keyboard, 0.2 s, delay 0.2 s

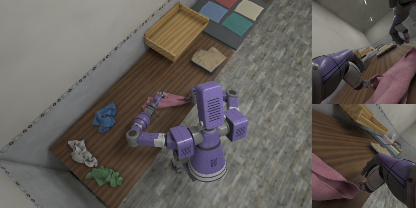R 344 1497 759, 2 100 9, 13 -9 99, 22, tips 15 30 124, 21 67 125, 4 67 125, -12 69 122. L 73 1484 725, 30 76 58, -35 65 -68, 32, tips 15 -24 124, 21 -70 125, 4 -71 125, -12 -71 122. Base. Camera 1583, 2 91 41, 100 -2 0

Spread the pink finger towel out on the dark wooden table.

R> f11 s1 z4 L> d6 f11 w12 i1
